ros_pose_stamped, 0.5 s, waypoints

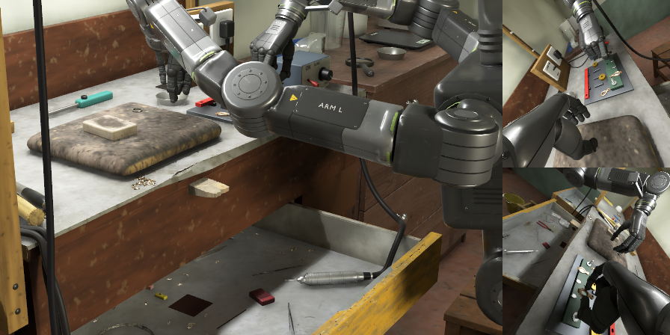R 545 -193 978, 1 0 -100, 26 97 0, 5, tips 17 32 106, 19 59 109, 7 45 62, -10 43 56, -22 42 51. L 653 25 1003, 0 0 -100, -20 98 0, 40, tips 15 -20 124, 21 -74 125, 4 -74 125, -12 -75 122, -28 -77 109. Base. Camera -160 1397 1458, 40 -84 -36, -90 -44 2
right_pose: {position: {x: 0.5446, y: -0.1933, z: 0.9785}, orientation: {x: 0.130, y: 0.991, z: -0.001, w: 0.006}}
right_gripper: {position: 0.0048}
right_thumb: {thumb_x: 0.0170, thumb_y: 0.0325, thumb_z: 0.1064}
right_index: {index_x: 0.0189, index_y: 0.0595, index_z: 0.1085}
right_middle: {middle_x: 0.0067, middle_y: 0.0451, middle_z: 0.0623}
right_ring: {ring_x: -0.0102, ring_y: 0.0427, ring_z: 0.0560}
right_little: {little_x: -0.0221, little_y: 0.0415, little_z: 0.0508}
left_pose: {position: {x: 0.6534, y: 0.0251, z: 1.0027}, orientation: {x: -0.100, y: 0.995, z: 0.000, w: 0.001}}
left_gripper: {position: 0.0397}
left_thumb: {thumb_x: 0.0145, thumb_y: -0.0195, thumb_z: 0.1243}
left_index: {index_x: 0.0210, index_y: -0.0743, index_z: 0.1252}
left_middle: {middle_x: 0.0041, middle_y: -0.0742, middle_z: 0.1251}
left_ring: {ring_x: -0.0124, ring_y: -0.0748, ring_z: 0.1217}
left_little: {little_x: -0.0277, little_y: -0.0769, little_z: 0.1094}
base: {forward: 0.0000, left: 0.0000, turn_left: 0.000}

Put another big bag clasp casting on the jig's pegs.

right_pose: {position: {x: 0.5393, y: -0.1913, z: 0.9543}, orientation: {x: 0.074, y: 0.997, z: -0.002, w: -0.001}}
right_gripper: {position: 0.0000}
right_thumb: {thumb_x: 0.0170, thumb_y: 0.0354, thumb_z: 0.1044}
right_index: {index_x: 0.0199, index_y: 0.0524, index_z: 0.1042}
right_middle: {middle_x: 0.0067, middle_y: 0.0443, middle_z: 0.0628}
right_ring: {ring_x: -0.0106, ring_y: 0.0422, ring_z: 0.0565}
right_little: {little_x: -0.0217, little_y: 0.0415, little_z: 0.0507}
left_pose: {position: {x: 0.6530, y: 0.0251, z: 1.0027}, orientation: {x: -0.100, y: 0.995, z: 0.000, w: 0.001}}
left_gripper: {position: 0.0400}
left_thumb: {thumb_x: 0.0146, thumb_y: -0.0192, thumb_z: 0.1243}
left_index: {index_x: 0.0210, index_y: -0.0742, index_z: 0.1252}
left_middle: {middle_x: 0.0041, middle_y: -0.0747, middle_z: 0.1249}
left_ring: {ring_x: -0.0125, ring_y: -0.0746, ring_z: 0.1217}
left_little: {little_x: -0.0276, little_y: -0.0774, little_z: 0.1094}
